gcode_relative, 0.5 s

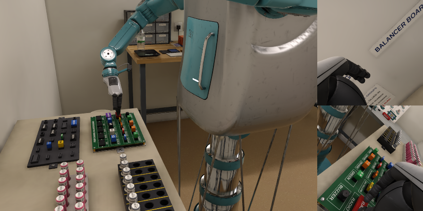R 311 -318 46, 0 0 -100, 1 100 0, 4, tips 15 33 125, 15 61 126, 6 44 74. L 516 -36 506, 0 0 -100, -100 0 0, 96, tips 15 12 123, 21 -106 124, 4 -106 125. Base. Camera 397 654 476, -23 -89 -39, -97 25 0

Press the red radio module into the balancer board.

T1 G91 G1 X2.8 Y0.1 Z10.8 A0.0 B0.1 C-1.5 S12.4
T1 M100 (thumb) 0.0 -3.8 -0.5
T1 M100 (index) -0.8 6.0 -1.0
